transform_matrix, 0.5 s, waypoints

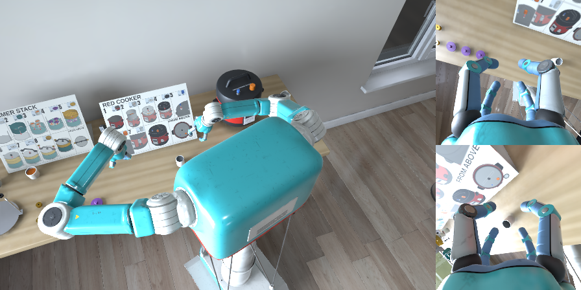R 470 -87 170, 41 16 -90, -90 18 -39, 58, tips 0 -35 123, 35 0 123, 0 36 123, -35 0 123. L 443 298 321, 42 1 -91, 66 -70 29, 48, tips 0 31 123, 30 0 123, 0 -31 123, -31 0 123. Base. Camera -376 372 1356, 49 -33 -80, -57 -82 -1
right matrix: -0.099 -0.905 0.415 0.470 -0.970 0.182 0.164 -0.087 -0.223 -0.386 -0.895 0.170; gripper: 0.058; thumb: 0.000 -0.035 0.123; index: 0.035 0.000 0.123; middle: 0.000 0.036 0.123; ring: -0.035 0.000 0.123
left matrix: 0.630 0.655 0.417 0.443 0.717 -0.697 0.011 0.298 0.297 0.292 -0.909 0.321; gripper: 0.048; thumb: 0.000 0.031 0.123; index: 0.030 0.000 0.123; middle: 0.000 -0.031 0.123; ring: -0.031 0.000 0.123
base: 0.000 0.000 0.000

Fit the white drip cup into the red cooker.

right matrix: -0.091 -0.893 0.441 0.459 -0.920 0.245 0.306 0.026 -0.381 -0.378 -0.844 0.103; gripper: 0.057; thumb: 0.000 -0.035 0.124; index: 0.036 0.000 0.123; ring: -0.036 0.000 0.123
left matrix: 0.630 0.655 0.417 0.443 0.717 -0.697 0.010 0.298 0.297 0.292 -0.909 0.321; middle: 0.000 -0.030 0.123; ring: -0.032 0.000 0.123
